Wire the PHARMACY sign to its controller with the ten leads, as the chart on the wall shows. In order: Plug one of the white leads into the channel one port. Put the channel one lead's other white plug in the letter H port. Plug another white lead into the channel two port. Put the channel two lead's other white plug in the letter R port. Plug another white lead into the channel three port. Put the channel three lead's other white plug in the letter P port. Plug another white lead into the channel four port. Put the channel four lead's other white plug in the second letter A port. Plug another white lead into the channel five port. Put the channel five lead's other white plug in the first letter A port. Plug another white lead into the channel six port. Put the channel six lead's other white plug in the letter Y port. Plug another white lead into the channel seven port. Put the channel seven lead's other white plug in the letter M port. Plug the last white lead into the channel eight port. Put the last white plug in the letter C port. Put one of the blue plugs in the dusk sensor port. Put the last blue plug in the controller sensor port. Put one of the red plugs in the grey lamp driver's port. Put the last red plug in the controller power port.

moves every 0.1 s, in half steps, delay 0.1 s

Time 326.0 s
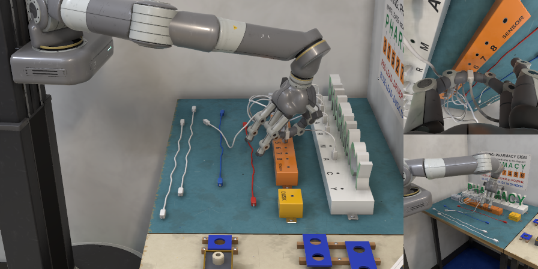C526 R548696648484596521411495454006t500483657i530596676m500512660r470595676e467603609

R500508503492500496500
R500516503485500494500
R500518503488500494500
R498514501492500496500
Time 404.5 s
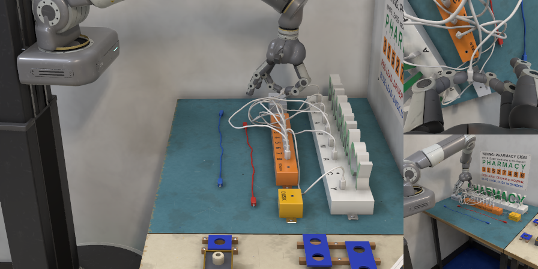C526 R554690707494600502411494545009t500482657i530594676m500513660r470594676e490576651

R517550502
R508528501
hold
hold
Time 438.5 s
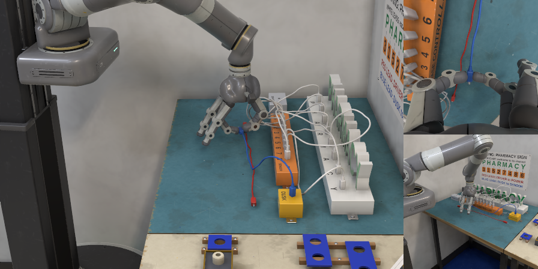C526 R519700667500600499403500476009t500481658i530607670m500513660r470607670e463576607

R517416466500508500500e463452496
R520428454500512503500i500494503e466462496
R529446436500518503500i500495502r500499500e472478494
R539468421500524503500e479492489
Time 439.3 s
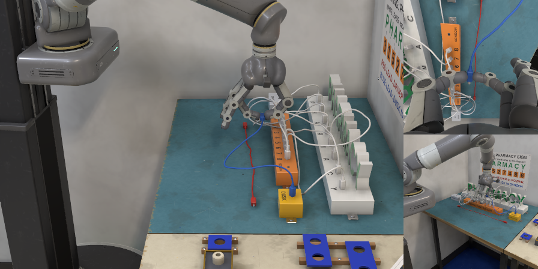C526 R533677637497600501400497508009t500481658i530595676m500513660r470597675e452566603

R542496408498530501500r500498501e509520495
R542494408498532501500
R542496408498532501500
R541506417498528501500
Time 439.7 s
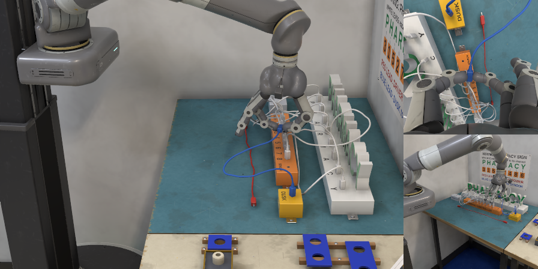C526 R542676616495600502405495532009t500481658i530595676m500513660r470595676e454570602

R534524427500520500500
R525544445499512498500
R517558464
R513564474e515550493
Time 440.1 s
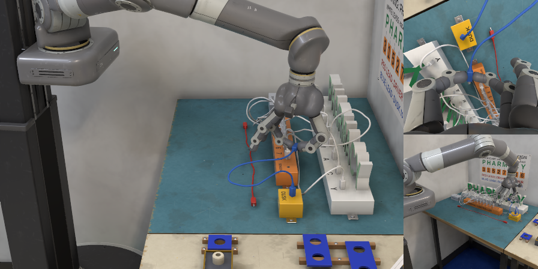C526 R549683602495600503410494544009t500481658i530595676m500513660r470595676e459579602

R511566479e515554493
R510560480499500498500
R509552483
R507536489
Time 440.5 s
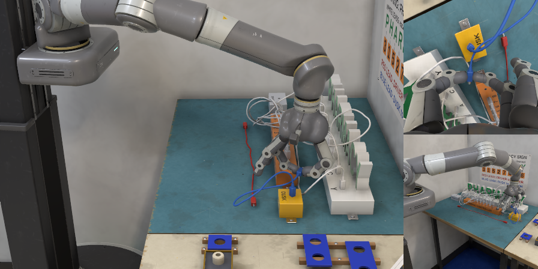C526 R551697596495600503411494544009t500481658i530595676m500513660r470595676e463590601

R502516496
hold
hold
R500500500
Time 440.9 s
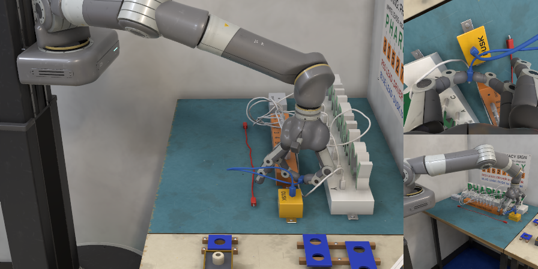C526 R552700595495600502410495544009t500481658i530595676m500513660r470595676e464594601

hold
hold
hold
hold
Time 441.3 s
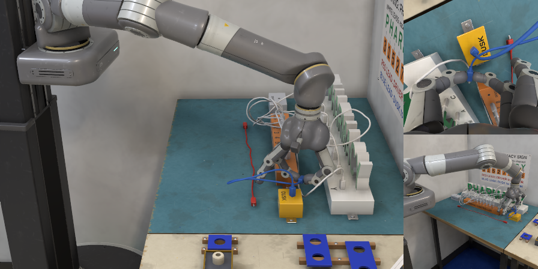C526 R552700595496600502410495544009t500481658i530595676m500513660r470595676e464594601

R500512500
R500522500
R501522502
R502518503
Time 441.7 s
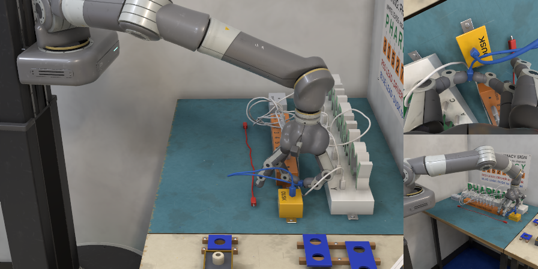C526 R552703595495600502411495544009t500481658i530595676m500513660r470595676e464595601

R501516502502500499500
R500516500503500498500
R498516494506500498500
R498514494509500495500
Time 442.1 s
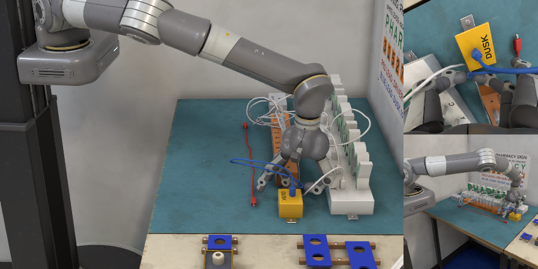C526 R552707596496600504410495544008t500481658i530595676m500513660r470595676e465598601

R497508492511500494500
R495504491509502495500
hold
R499500498503500498500
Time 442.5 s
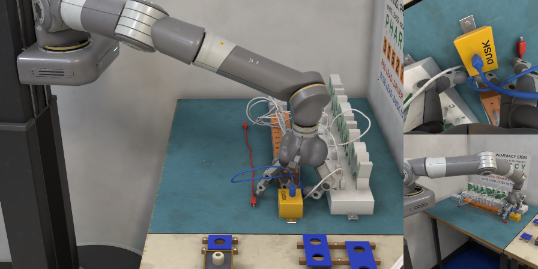C526 R552708595500599511411495544009t500481658i530595676m500513660r470595676e462601599

hold
hold
hold
hold
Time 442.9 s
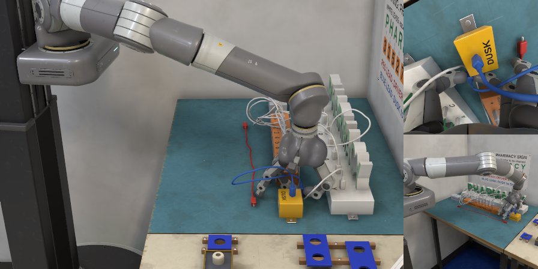C526 R552708595500599512410495544009t500481658i530595676m500513660r470595676e461601598

R502488506t500506498i500502499m500491496r500502499
R504474512t500511495i500506497m500484491r500506497
R506450513t500516491i500505498m500476484r500505497
R500432510t500517490i500501500m500474482r500501499
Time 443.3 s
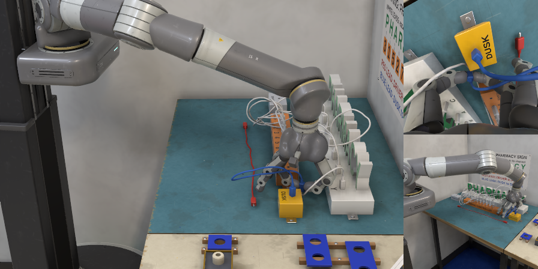C526 R552705597500599512410495544007t500482658i530598674m500513660r470598675e461599598

R486426518498504501500i500497501r500498501
R470436536498508501500i500496502m500474483r500497502e474438493
R464460561500510503500i500497501r500497502e472442497
R464486577498512504500i500498501e487452506
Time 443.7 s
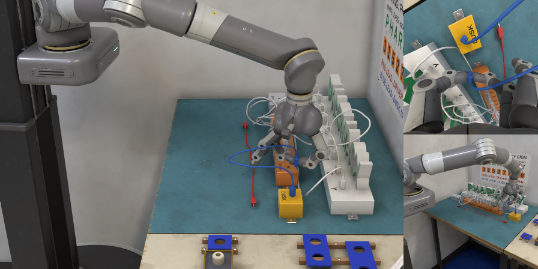C526 R548690603501599510412496548006t500483657i530596675m500512659r470597675e457587598

R483508582498510504500
R504520576500508503500
R511530550
R510532523500502500500
